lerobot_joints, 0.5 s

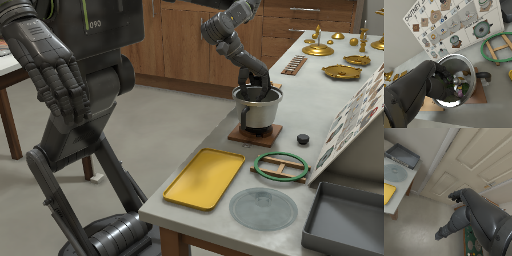R joints 51 76 -25 117 -107 86 -148, 424 -379 320, 0 0 -100, 100 0 0, 96, tips 15 -12 123, 21 106 124, 4 106 125, -13 107 122, -28 104 102. L joints 63 55 -83 130 33 -99 106, 393 243 115, 0 0 -100, -82 -57 0, 17, tips 15 -31 125, 24 -63 125, 6 -62 126, -10 -40 66, -22 -39 60. Torso joints 338. Base. Camera 991 -700 584, -59 67 -46, 76 65 -3
{"right_j1.pos": 50.9, "right_j2.pos": 76.0, "right_j3.pos": -25.1, "right_j4.pos": 117.3, "right_j5.pos": -107.3, "right_j6.pos": 86.3, "right_j7.pos": -147.6, "right_grip.pos": 100, "right_thumb_x.pos": 15.0, "right_thumb_y.pos": -12.0, "right_thumb_z.pos": 123.1, "right_index_x.pos": 21.1, "right_index_y.pos": 105.6, "right_index_z.pos": 124.2, "right_middle_x.pos": 4.0, "right_middle_y.pos": 106.3, "right_middle_z.pos": 125.3, "right_ring_x.pos": -12.5, "right_ring_y.pos": 106.7, "right_ring_z.pos": 121.6, "right_little_x.pos": -28.1, "right_little_y.pos": 104.4, "right_little_z.pos": 102.2, "left_j1.pos": 63.4, "left_j2.pos": 55.3, "left_j3.pos": -82.7, "left_j4.pos": 129.6, "left_j5.pos": 32.9, "left_j6.pos": -99.2, "left_j7.pos": 105.9, "left_grip.pos": 18, "left_thumb_x.pos": 15.0, "left_thumb_y.pos": -30.7, "left_thumb_z.pos": 124.9, "left_index_x.pos": 23.9, "left_index_y.pos": -62.5, "left_index_z.pos": 125.3, "left_middle_x.pos": 5.9, "left_middle_y.pos": -62.5, "left_middle_z.pos": 125.6, "left_ring_x.pos": -10.0, "left_ring_y.pos": -39.9, "left_ring_z.pos": 65.7, "left_little_x.pos": -21.6, "left_little_y.pos": -39.1, "left_little_z.pos": 59.7, "t1.pos": 338.5, "forward.pos": 0.0, "left.pos": 0.0, "turn_left.pos": 0.0}

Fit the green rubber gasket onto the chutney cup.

{"right_j1.pos": 50.9, "right_j2.pos": 76.0, "right_j3.pos": -25.1, "right_j4.pos": 117.3, "right_j5.pos": -107.3, "right_j6.pos": 86.3, "right_j7.pos": -147.6, "right_grip.pos": 100, "right_thumb_x.pos": 14.9, "right_thumb_y.pos": -12.0, "right_thumb_z.pos": 123.1, "right_index_x.pos": 21.1, "right_index_y.pos": 105.6, "right_index_z.pos": 124.3, "right_middle_x.pos": 3.9, "right_middle_y.pos": 106.3, "right_middle_z.pos": 125.3, "right_ring_x.pos": -12.6, "right_ring_y.pos": 106.7, "right_ring_z.pos": 121.6, "right_little_x.pos": -28.2, "right_little_y.pos": 104.3, "right_little_z.pos": 102.2, "left_j1.pos": 67.2, "left_j2.pos": 58.7, "left_j3.pos": -80.0, "left_j4.pos": 132.1, "left_j5.pos": 37.3, "left_j6.pos": -94.5, "left_j7.pos": 95.2, "left_grip.pos": 49, "left_thumb_x.pos": 14.9, "left_thumb_y.pos": -16.6, "left_thumb_z.pos": 124.9, "left_index_x.pos": 23.9, "left_index_y.pos": -78.2, "left_index_z.pos": 125.3, "left_middle_x.pos": 5.9, "left_middle_y.pos": -78.9, "left_middle_z.pos": 125.6, "left_ring_x.pos": -10.1, "left_ring_y.pos": -39.9, "left_ring_z.pos": 65.7, "left_little_x.pos": -21.4, "left_little_y.pos": -39.1, "left_little_z.pos": 59.7, "t1.pos": 338.5, "forward.pos": 0.0, "left.pos": 0.0, "turn_left.pos": 0.0}
